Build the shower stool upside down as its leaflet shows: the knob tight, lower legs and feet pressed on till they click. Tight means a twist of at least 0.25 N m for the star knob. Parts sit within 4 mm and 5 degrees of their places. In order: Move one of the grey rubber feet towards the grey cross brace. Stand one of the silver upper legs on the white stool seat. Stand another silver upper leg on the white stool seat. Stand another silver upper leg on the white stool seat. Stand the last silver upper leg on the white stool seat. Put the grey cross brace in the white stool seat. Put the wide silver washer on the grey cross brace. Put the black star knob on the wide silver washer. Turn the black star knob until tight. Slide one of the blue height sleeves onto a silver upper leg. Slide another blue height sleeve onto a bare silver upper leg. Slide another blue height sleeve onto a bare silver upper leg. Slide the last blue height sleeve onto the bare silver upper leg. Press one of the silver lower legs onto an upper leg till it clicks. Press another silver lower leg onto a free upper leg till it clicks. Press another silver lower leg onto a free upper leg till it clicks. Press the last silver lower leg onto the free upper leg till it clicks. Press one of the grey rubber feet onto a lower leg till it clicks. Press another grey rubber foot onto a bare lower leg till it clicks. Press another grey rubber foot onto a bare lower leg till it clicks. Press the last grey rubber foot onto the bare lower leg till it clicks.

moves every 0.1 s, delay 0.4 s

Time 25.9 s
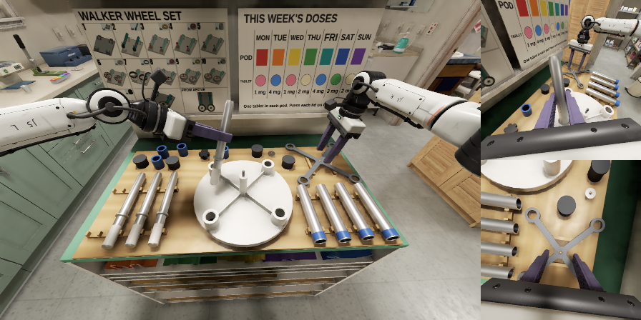C544 R581611370488599500496500600060e599540295 L495573349577551537554477419024e386536274 E497544

L537492505511508491500
L529496504510507492500
L521499503509506494500
L511501501506504496500
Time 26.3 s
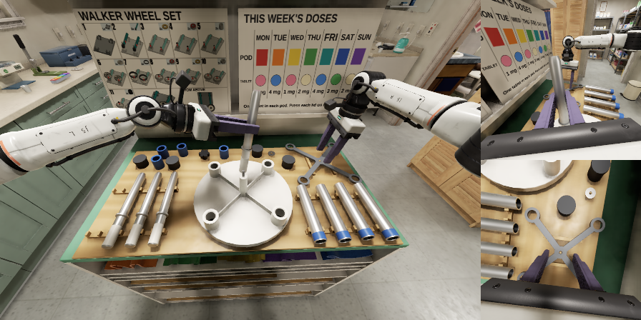C544 R581611370488599500496500600060e599540295 L517566353590530531536489407024e400553284 E497544

L505501500503502498500
L502500499501501499500
hold
L500500500
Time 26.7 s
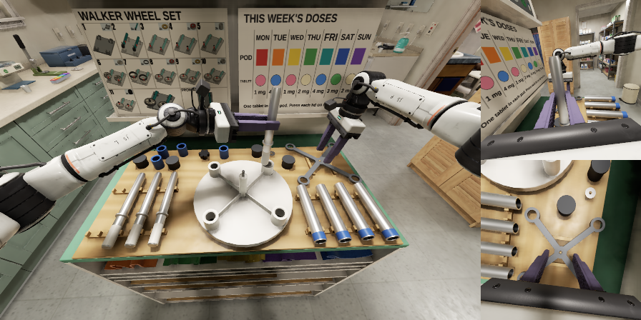C544 R581611370488599500496500600060e599540295 L528565354596516524525499403024e410565286 E497544

hold
hold
L500502500
L500504500
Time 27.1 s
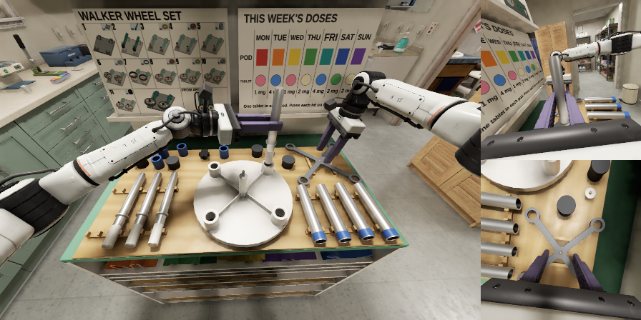C544 R581611370488599500496500600060e599540295 L529565354596514523524500403024e411566286 E497544

L500507500
L500510500
L500514500
L501517500
L500518500
